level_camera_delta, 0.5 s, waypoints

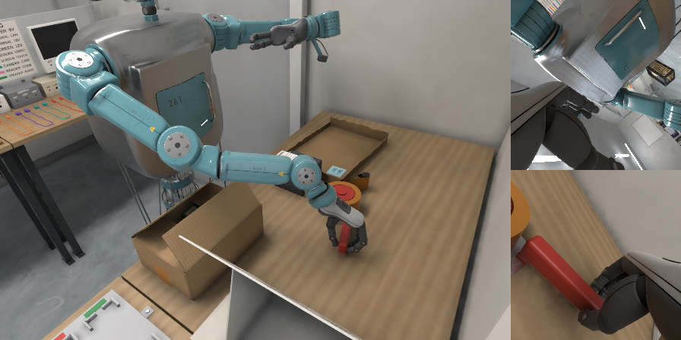R 181 611 541, -3 99 -10, 94 0 -33, 22, tips 15 27 124, 21 64 126, 4 64 126. L 26 212 882, -43 0 -90, 90 0 -43, 81, tips 15 1 124, 21 -94 127, 4 -95 126. Base. Camera 645, -4 57 82, 100 6 0

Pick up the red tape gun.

R500500500500500500479t504535486i499475491m501486495 L500500500500500500501t500500500i500496498 B500500500
